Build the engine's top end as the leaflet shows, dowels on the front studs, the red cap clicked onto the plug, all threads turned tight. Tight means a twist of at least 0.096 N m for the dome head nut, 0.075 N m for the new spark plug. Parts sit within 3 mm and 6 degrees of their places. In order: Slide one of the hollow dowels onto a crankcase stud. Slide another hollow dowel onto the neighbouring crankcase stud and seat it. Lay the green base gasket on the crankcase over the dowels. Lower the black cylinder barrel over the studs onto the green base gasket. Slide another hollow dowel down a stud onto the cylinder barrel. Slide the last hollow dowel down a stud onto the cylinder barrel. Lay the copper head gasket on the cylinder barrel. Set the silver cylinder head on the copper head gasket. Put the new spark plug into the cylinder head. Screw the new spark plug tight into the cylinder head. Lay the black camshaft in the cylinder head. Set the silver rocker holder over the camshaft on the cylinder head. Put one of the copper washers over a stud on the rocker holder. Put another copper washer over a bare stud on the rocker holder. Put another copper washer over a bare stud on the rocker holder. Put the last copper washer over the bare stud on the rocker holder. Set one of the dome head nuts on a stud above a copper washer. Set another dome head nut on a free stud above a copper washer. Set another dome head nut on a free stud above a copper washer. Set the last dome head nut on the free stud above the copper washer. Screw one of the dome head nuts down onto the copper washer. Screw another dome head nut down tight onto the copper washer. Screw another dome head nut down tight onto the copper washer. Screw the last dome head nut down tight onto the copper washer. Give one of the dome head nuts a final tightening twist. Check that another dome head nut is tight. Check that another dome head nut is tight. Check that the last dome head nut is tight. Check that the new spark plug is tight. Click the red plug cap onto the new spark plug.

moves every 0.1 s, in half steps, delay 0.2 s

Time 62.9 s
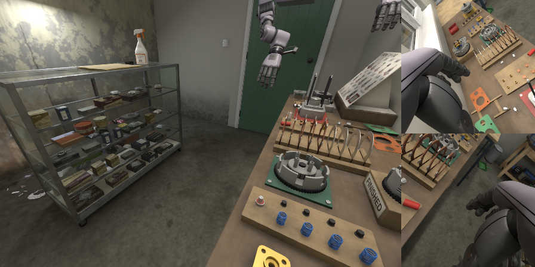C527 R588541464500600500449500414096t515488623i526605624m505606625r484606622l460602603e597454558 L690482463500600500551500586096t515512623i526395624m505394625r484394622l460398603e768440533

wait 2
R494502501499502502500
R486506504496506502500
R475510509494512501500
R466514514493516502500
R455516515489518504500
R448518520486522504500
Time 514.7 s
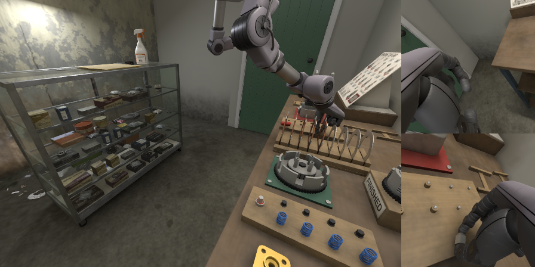C527 R629580411502600501596498526007t515529625i521559626m505544565r488542558l473539553e536491394 L615516583500600500406500467013t515473609i523434610m505457574r489460566l473463559e523500549

Rt500494500i500505499
Rt500491500i501510499m500499505r500499504l500499503
Rt500490500m500499507r500498506l500499505
Ri501504500m500499507r500498506
R496498500t500493500m500500504r500499504l500499504
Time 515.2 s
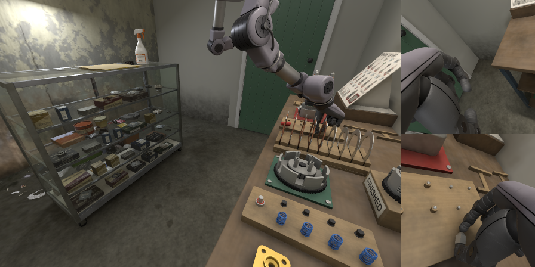C527 R629580412503600501596497526012t515527624i522564626m505544566r488542558l473539553e536491394 L615516583500600500406500467013t515473609i523434610m505457574r489460566l473463559e523500549

R496490500m500500503r500500503
R498478499499498502500t500500501i500499500
R503466499499494502500t500505500r500500501
R503468499501488503500t500506500
R501482498502478505500t500505500
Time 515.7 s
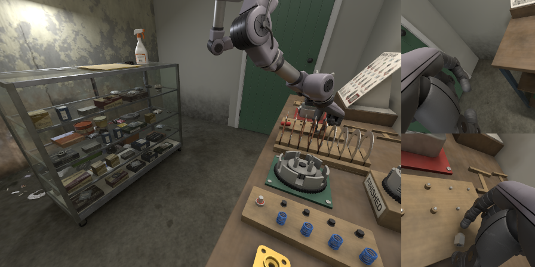C527 R629577412502600500596498528021t515519624i522568625m505543574r489540566l473537559e535489391 L615515583500600500406500467013t515473609i523434610m505457574r489460566l473463559e523500549

R503492499502468505500
R505494498501460507500
R504494500503454508500
R504494500504450511500
R503492499504450511500
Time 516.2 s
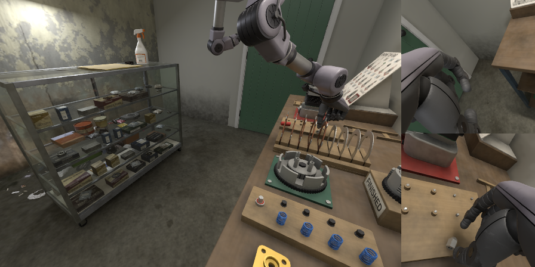C527 R629573411497600501587502549015t515525624i522567625m505543574r489540566l473537559e540487383 L615516583500600500406500467013t515473609i523434610m505457574r489460566l473463559e523500549

R504492500503456508500
R503496499503464508500
R503498499501472507500
R503496499502480505500
R500498500501486503500
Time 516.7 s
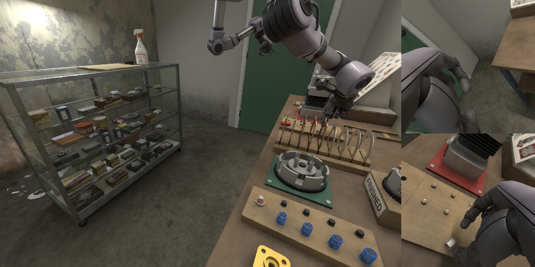C527 R630571411489599501557506582015t515525624i522567625m505543574r489540566l473537559e554485373 L615516583500600500406500467013t515473609i523434610m505457574r489460566l473463559e523500549

hold
hold
hold
Rt499497501i500505502
Rt499485502i501518503
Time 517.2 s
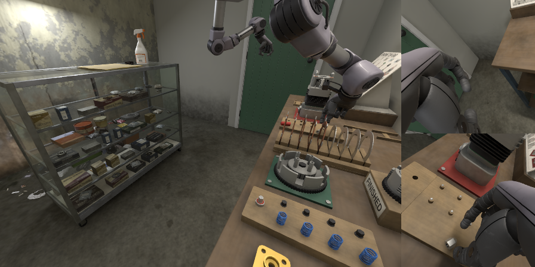C527 R630571411487599500550507586015t515525624i522567625m505543574r489540566l473537559e556484373 L615516583500600500406500467013t515473609i523434610m505457574r489460566l473463559e523500549

Rt500472501i503529501
Rt500468498i503530497
Rt501477496i502520496
Rt500488497
hold
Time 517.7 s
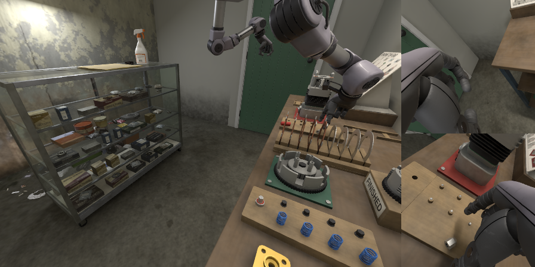C527 R630571411487599500550507586061t515495625i525599626m505543574r489540566l473537559e556484373 L615516583500600500406500467013t515473609i523434610m505457574r489460566l473463559e523500549

hold
R500500500501496503500t500506502i500498501
R500502500501490503500t500510501i499495501
R503504499501484503500t500511501i499492501
R502508501502478505500t500510500i499490500
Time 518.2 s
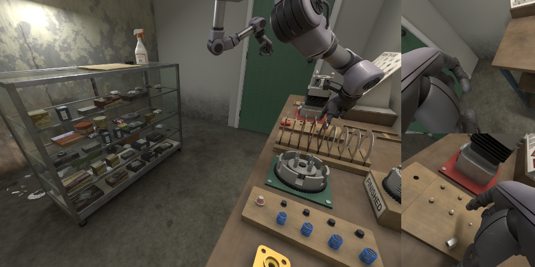C527 R630571411486599500547507588065t515493624i526602625m505543574r489540566l473537559e557485373 L615516583500600500406500467013t515473609i523434610m505457574r489460566l473463559e523500549

R502510501502468505500t500509496i499490500
R504512502501460507500t500510491i499490495
R504516500502454510500t500510487i499490491
R504516500504448511500t500510487i499490486
R504514502502450510500t500510492i499491488
